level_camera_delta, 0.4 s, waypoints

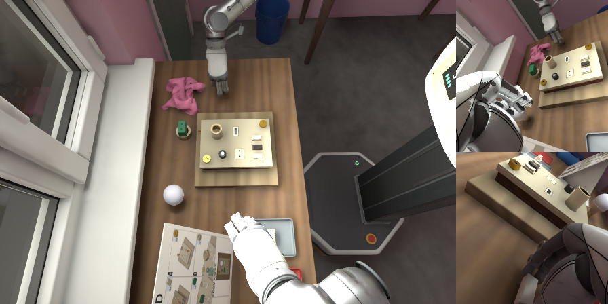R -42 840 602, 1 100 0, 1 0 -100, 34, tips 14 25 134, 26 76 136, 7 76 135, -12 47 60. L 45 585 23, 0 100 0, 50 0 -87, 104, tips 9 10 133, 25 -112 135, 6 -113 135, -11 -113 131. Base. Camera 871, -3 93 37, 100 3 0

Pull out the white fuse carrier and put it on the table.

R500503500501500502502t500499500i500501500m500501500r500499500 L500500499500499500500 B500500500
